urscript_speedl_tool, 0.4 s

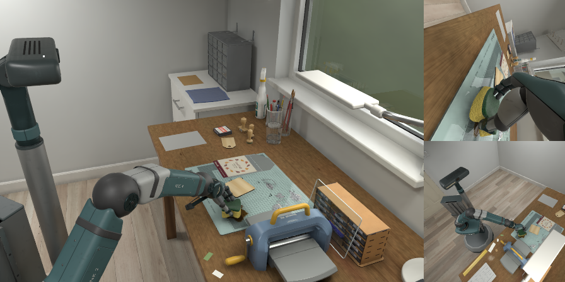R 57 811 1017, 52 85 4, 0 -4 100, 58, tips 14 8 125, 21 83 126, 4 80 125. Camera 851, 0 47 88, 100 1 0

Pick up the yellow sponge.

speedl(in_tool([0.011, -0.036, 0.036, 0.02, 0.00, 0.03]), a=5)
rq_move(134)
set_thumb([0.000, 0.000, 0.000])
set_index([0.000, 0.000, 0.000])
set_middle([0.000, 0.000, 0.000])
